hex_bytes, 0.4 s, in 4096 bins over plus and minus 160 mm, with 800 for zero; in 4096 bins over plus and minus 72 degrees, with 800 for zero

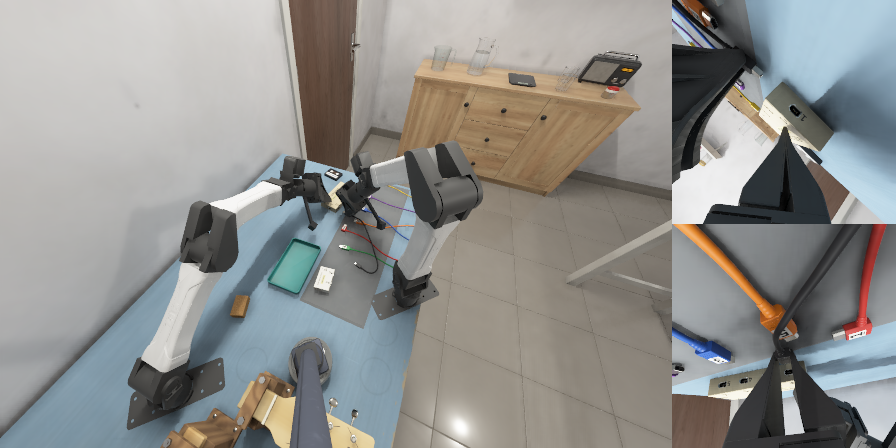R 51 623 545, -45 83 32, -60 -2 -80, 14. L -25 603 591, 65 53 54, -75 54 38, 0. Camera 637, 0 78 62, 100 0 0

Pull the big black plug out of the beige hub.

76C7E38567F37A97E7F298008018008048017FFFFF
